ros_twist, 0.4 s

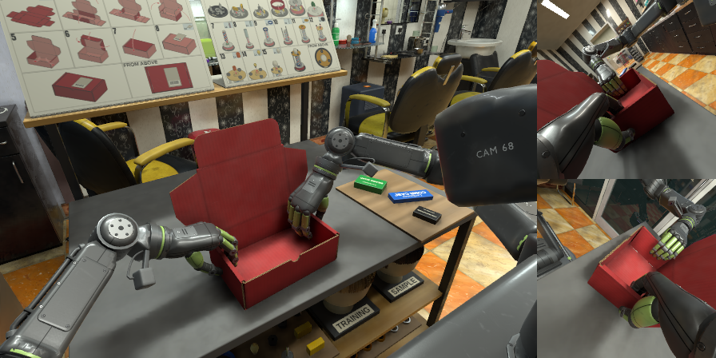R 485 -116 887, 1 -4 -100, -18 98 -4, 4, tips 16 41 123, 21 60 125, 4 59 125, -12 57 120, -28 57 109. L 472 119 899, 0 -38 -93, 0 93 -38, 16, tips 16 -38 123, 21 -69 126, 4 -68 125, -13 -67 122, -29 -67 109. Base. Camera 11 252 1366, 77 -41 -49, -49 -87 -3

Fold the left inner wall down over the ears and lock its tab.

right_twist: {linear: {x: 0.000, y: 0.000, z: 0.000}, angular: {x: 0.00, y: 0.00, z: 0.00}}
right_gripper: {position: 0.000}
right_thumb: {thumb_x: 0.000, thumb_y: 0.000, thumb_z: 0.000}
right_index: {index_x: 0.000, index_y: 0.000, index_z: 0.000}
right_middle: {middle_x: 0.000, middle_y: 0.000, middle_z: 0.000}
right_ring: {ring_x: 0.000, ring_y: 0.000, ring_z: 0.000}
right_little: {little_x: 0.000, little_y: 0.000, little_z: 0.000}
left_twist: {linear: {x: 0.000, y: -0.002, z: 0.000}, angular: {x: 0.14, y: 0.00, z: 0.00}}
left_gripper: {position: 0.001}
left_thumb: {thumb_x: 0.000, thumb_y: 0.000, thumb_z: 0.000}
left_index: {index_x: 0.000, index_y: 0.000, index_z: 0.000}
left_middle: {middle_x: 0.000, middle_y: 0.000, middle_z: 0.000}
left_ring: {ring_x: 0.000, ring_y: 0.000, ring_z: 0.000}
left_little: {little_x: -0.001, little_y: -0.004, little_z: 0.002}
cmd_vel: {linear: {x: 0.000, y: 0.000}, angular: {z: 0.000}}
